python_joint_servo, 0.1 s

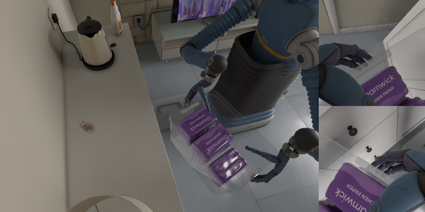R joints 66 0 -59 111 29 -106 156, 631 295 788, 24 80 -56, 46 -60 -65, 116, tips 15 -27 139, 23 116 140, 6 112 142, -10 112 137. L joints -2 45 46 133 53 -101 122, 509 614 788, 70 -42 -57, 3 -79 61, 116, tips 15 27 139, 24 -116 140, 6 -112 142, -11 -112 137. Torso joints 167. Camera 978 763 1660, -16 -51 -84, -96 26 2
right.servo_j([1.161, -0.005, -1.024, 1.937, 0.509, -1.854, 2.717])
right.gripper.move(0.116)
right.move_thumb(0.015, -0.027, 0.139)
right.move_index(0.023, 0.116, 0.140)
right.move_middle(0.006, 0.112, 0.142)
right.move_ring(-0.010, 0.112, 0.137)
left.servo_j([-0.033, 0.784, 0.809, 2.325, 0.931, -1.763, 2.123])
left.gripper.move(0.116)
left.move_thumb(0.015, 0.027, 0.139)
left.move_index(0.024, -0.116, 0.140)
left.move_middle(0.006, -0.112, 0.142)
left.move_ring(-0.011, -0.112, 0.137)
torso.move(0.167)

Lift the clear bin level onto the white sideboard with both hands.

right.servo_j([1.266, -0.017, -1.003, 1.911, 0.648, -1.812, 2.730])
right.gripper.move(0.111)
right.move_index(0.021, 0.078, 0.145)
right.move_middle(0.004, 0.094, 0.144)
right.move_ring(-0.011, 0.103, 0.139)
left.servo_j([-0.052, 0.913, 0.857, 2.329, 1.086, -1.756, 2.254])
left.gripper.move(0.111)
left.move_index(0.019, -0.078, 0.144)
left.move_middle(0.006, -0.093, 0.143)
left.move_ring(-0.010, -0.104, 0.139)
torso.move(0.168)
